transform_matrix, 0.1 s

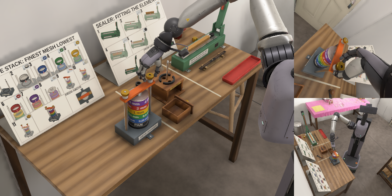R 477 -278 234, 3 -4 -100, 82 57 0, 36, tips 13 15 104, 20 64 105, 5 64 105, -8 34 55. Base. Camera 396 790 1054, 6 -75 -65, -100 -9 1
matrix: -0.565 0.825 0.030 0.477 0.824 0.566 -0.042 -0.278 -0.052 0.001 -0.999 0.234; gripper: 0.036; thumb: 0.013 0.015 0.104; index: 0.020 0.064 0.105; middle: 0.005 0.064 0.105; ring: -0.008 0.034 0.055
base: 0.000 0.000 0.000

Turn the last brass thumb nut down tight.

matrix: -0.938 0.342 0.051 0.477 0.342 0.940 -0.015 -0.282 -0.053 0.003 -0.999 0.236; thumb: 0.012 0.015 0.104; ring: -0.008 0.034 0.054
